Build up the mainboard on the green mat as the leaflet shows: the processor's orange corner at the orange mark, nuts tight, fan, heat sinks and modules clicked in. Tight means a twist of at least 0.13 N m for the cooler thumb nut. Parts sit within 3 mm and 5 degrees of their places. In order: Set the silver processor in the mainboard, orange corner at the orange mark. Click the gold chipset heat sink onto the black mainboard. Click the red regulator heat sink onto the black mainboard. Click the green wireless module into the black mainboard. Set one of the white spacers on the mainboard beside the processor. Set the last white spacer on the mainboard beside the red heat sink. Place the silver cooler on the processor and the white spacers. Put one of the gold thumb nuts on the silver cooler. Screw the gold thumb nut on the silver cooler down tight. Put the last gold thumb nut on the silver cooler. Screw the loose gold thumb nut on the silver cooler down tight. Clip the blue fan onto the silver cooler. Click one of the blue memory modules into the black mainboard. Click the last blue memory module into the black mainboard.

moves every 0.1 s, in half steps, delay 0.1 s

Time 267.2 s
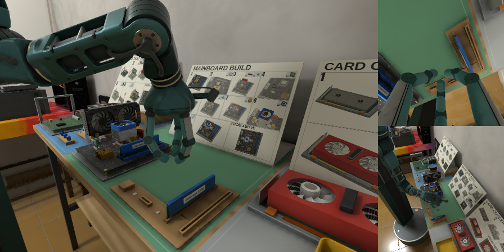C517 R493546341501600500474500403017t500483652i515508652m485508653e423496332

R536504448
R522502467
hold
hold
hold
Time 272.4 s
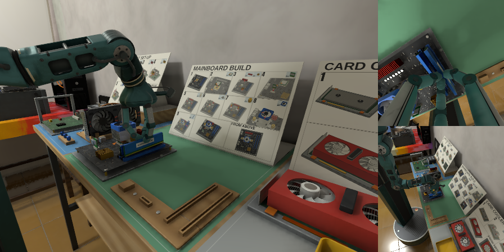C517 R467549381503600495475496403001t500494651i512507652m494503650e404497333

R500506500
R500506500
R500508500
R500508500
R500508500
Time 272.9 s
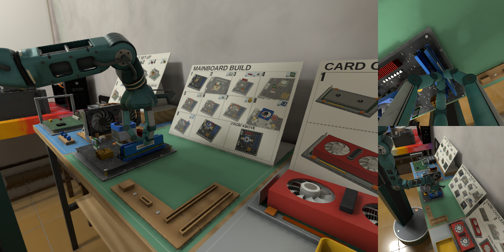C517 R467551381502600496475496403001t500494651i512507652m494503650e405497333

hold
hold
R500508500t500525481i464480469m530482471
R500512500t500527479i462478465m533481468
R500518500t500528479m533481467
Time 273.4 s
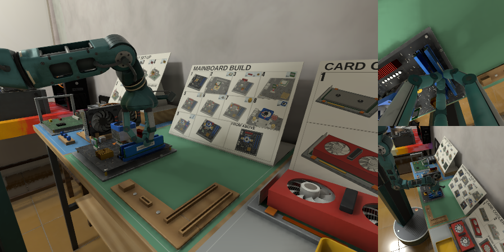C517 R467552381502600496475497403001t500494651i512507652m494503650e405497333

R500522500
R500528500
R498532500
R498534500
R498532500i462478465
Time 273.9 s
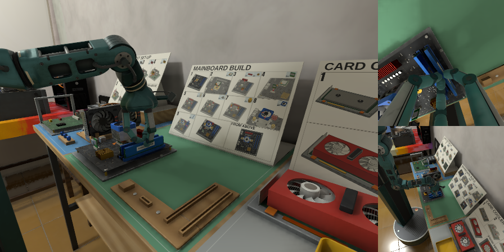C517 R467552381502600497475497403000t500495650i512507652m495503650e405497333

R500522500498502500500
R498512500
R498506500
R498502500
hold
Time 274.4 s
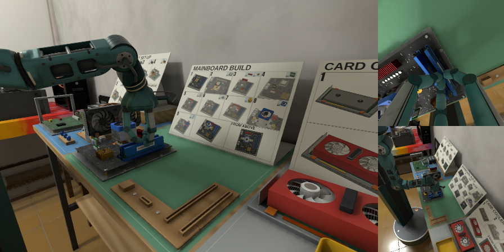C517 R467552381501600497475497403000t500495650i512507652m494503650e405497333

hold
Rt500527480m533481468
Rt500519486i470482476m525486478
Rt500502496i487493492m507496494
Rt500490502i501501500m493504502
Rt500490502i503502500m490506502
Rt500492502m489506503
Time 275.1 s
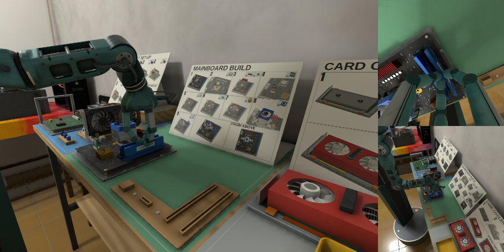C517 R467552381501600497475497403003t500491650i513507652m494503650e405497333

Rt500492502i502501500m488507503
Rt500491503i501500500m487507504
R494498499t500491503m486508504
R492478499t500491504m486508505
R492460501t500491504m485508505
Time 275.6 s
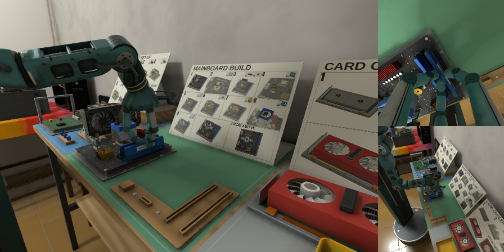C517 R468552381502600497475497403011t500486651i515509652m490506650e405497333

R494468503t500497501i499499499m494503502
R498486502t500507497i494496497m509495496
Rt500513494i489493494m518490492
Rt500502499i501501501m503498499
Rt500501500i501500501m501500500
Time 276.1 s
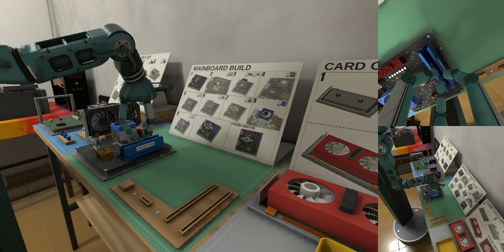C517 R466546381502600496474497403017t500483652i512507651m483510652e405497333

Rt500495503i507504504m495503504
R500490496t500491502i509505502m493504502
R499472492t500486501i513508501m488507501
R498450486t500483500i516509500m485509500
R497430478t500482500i516510500m484509500
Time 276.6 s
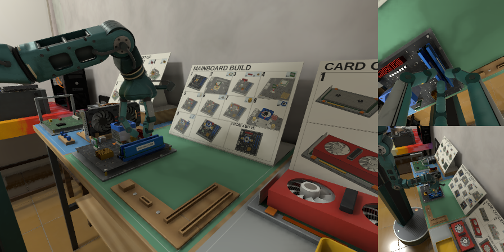C517 R467544380502600496474497403026t500478653i518510652m482510652e405497333

R497418474t500482500i517510500m483510500
R499416474t500482500i517510500m483510500
R497426478t500486500i514508500m486508500
R500442484
R499464490
